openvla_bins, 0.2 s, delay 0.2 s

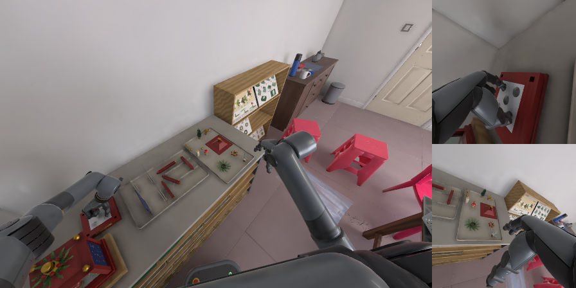R 208 66 634, 0 69 72, -18 -71 68, 96, tips 17 -13 122, 29 106 123, 6 107 125, -18 107 121. L -582 357 728, -1 90 44, 99 -5 13, 30, tips 15 -21 123, 28 -91 125, 6 -44 71, -13 -41 63. Base. Camera 808, 0 -69 -72

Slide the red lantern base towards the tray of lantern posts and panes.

127 128 128 128 128 128 255 128 128 128 128 128 128 128 128 128 128 128 128 127 123 122 128 128 128 104 128 132 129 127 132 128 128 128 130 128 129 130 128 128 128
